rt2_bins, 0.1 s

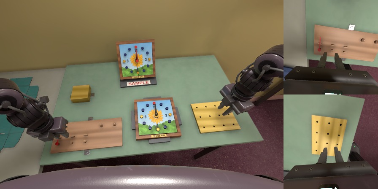R 408 -361 112, 0 0 -100, -95 -31 0, 23. L 302 327 93, 0 0 -100, 15 -99 0, 25. Base. Head 0 56. Camera 125 0 658, 56 0 -83, 0 -100 0

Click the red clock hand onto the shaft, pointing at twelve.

0 128 128 128 128 128 128 202 124 140 121 128 128 128 196 128 128 128 128 128
